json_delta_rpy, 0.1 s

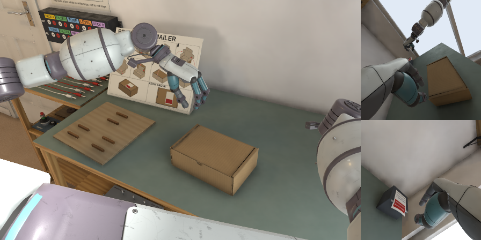R 870 -587 167, 39 -45 -80, 86 -12 49, 15, tips 22 33 153, 23 83 155, 9 54 93. L 749 -50 169, 4 -18 -98, -15 97 -18, 20, tips 22 -37 153, 30 -78 155, 6 -78 155. Base. Camera 56 -500 710, 66 47 -59, 54 -84 -6

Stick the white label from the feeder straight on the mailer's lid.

{"right": {"position": {"x": 2.2, "y": -1.3, "z": -12.6}, "rotation": {"roll": 0.3, "pitch": -5.0, "yaw": -0.7}}}
